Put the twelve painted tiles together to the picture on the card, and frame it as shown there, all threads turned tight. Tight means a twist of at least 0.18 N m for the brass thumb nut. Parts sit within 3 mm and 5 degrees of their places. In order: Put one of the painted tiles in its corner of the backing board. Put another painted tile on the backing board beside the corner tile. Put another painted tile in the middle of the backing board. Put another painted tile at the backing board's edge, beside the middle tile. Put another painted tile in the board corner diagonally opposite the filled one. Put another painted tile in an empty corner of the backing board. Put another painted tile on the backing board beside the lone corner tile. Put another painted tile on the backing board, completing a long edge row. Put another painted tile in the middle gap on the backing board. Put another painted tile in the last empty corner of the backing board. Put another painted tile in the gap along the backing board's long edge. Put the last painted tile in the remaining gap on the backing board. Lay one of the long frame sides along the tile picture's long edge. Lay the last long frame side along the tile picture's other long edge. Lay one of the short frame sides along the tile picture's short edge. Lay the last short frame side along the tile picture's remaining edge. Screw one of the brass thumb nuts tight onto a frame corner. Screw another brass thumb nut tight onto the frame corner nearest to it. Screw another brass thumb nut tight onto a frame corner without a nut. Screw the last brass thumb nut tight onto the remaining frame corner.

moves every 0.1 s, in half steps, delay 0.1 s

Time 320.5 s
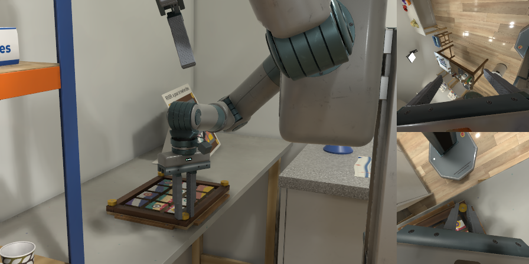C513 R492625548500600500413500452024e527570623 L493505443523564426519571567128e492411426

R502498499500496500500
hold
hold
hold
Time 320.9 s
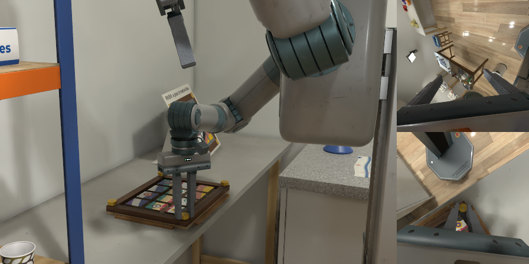C513 R492625547500600500409500458023e527570623 L493505443523564426519571567128e492411426

hold
R502498499500518500500
R502498499500540500500
R502498499500562500500
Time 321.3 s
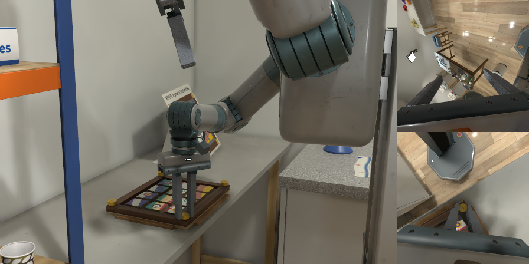C513 R492625547500600500411500455023e527570623 L493505443523564426519571567128e492411426

R502498499500576500500
R502498499500576500500
R502498499502570499500e516526484
R502498499502550499500
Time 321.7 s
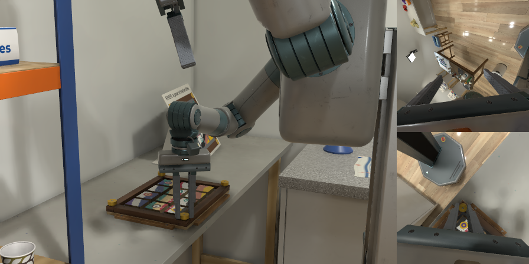C513 R492625548500600499401500490023e531575621 L493505443523564426519571567128e492411426

R501498497500486500500
hold
hold
hold
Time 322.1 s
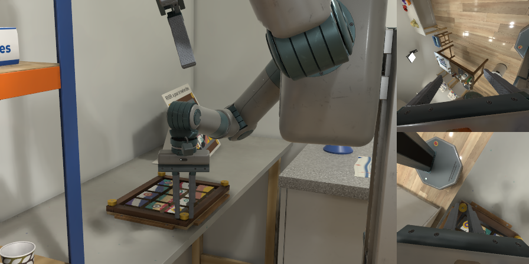C513 R492625548501600500400501498024e531575620 L493505443523564426519571567128e492411426

R502498499
R502498499500498500511
hold
hold
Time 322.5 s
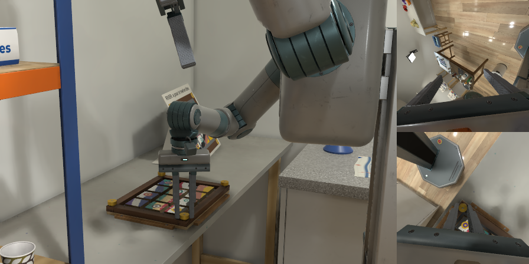C513 R492625548501600499400501493035e531575621 L493505443523564426519571567128e492411426

hold
R502490499
R502466499
R489442491e461476498
R458428470e417456486
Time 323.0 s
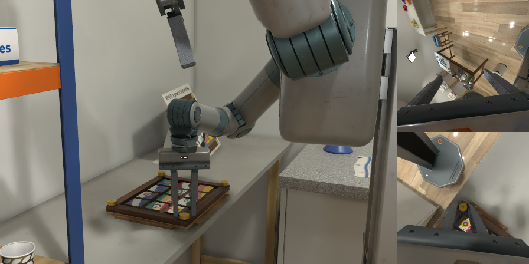C513 R492622548501600499400501492035e530574621 L493505443523564426519571567128e492411426

R427422451e379430471
R403418436e354406460
R389414427501500502529e354396450
R386412424e361384443
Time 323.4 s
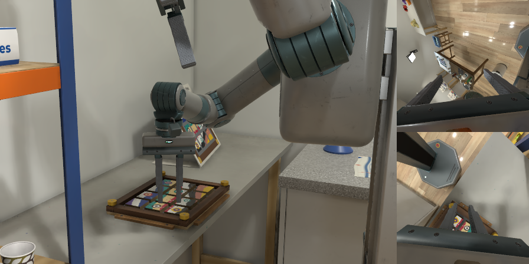C513 R480610540501600499400501492035e514566617 L493505443523564426519571567128e492411426

R389414425e379396435
R397418431e396402436
R410428439e416406444
R430444454e439426455
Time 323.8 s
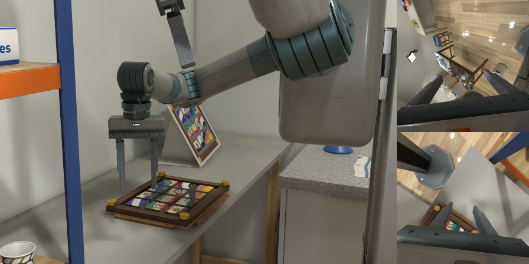C513 R462597529500600500400500492064e494549608 L493505443523564426519571567128e492411426

R451460468
hold
hold
R497494499
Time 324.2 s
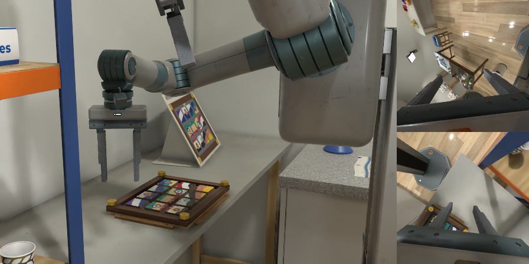C513 R455591524500600500400500492064e486539601 L493505443523564426519571567128e492411426

hold
hold
hold
hold
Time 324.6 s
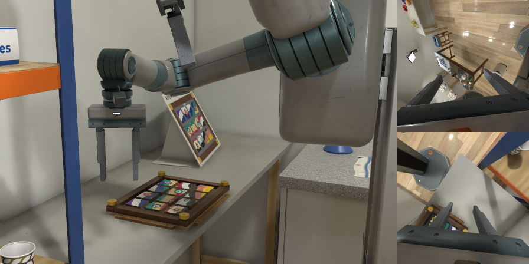C513 R454591524500600500400500492064e485539601 L493505443523564426519571568128e492411426

hold
hold
hold
hold
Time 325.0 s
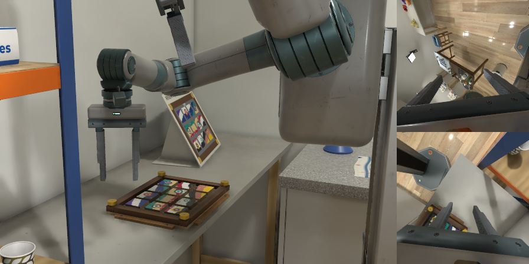C513 R454591524500600499400500492064e485539601 L493505443523564426519571568128e492411426

done
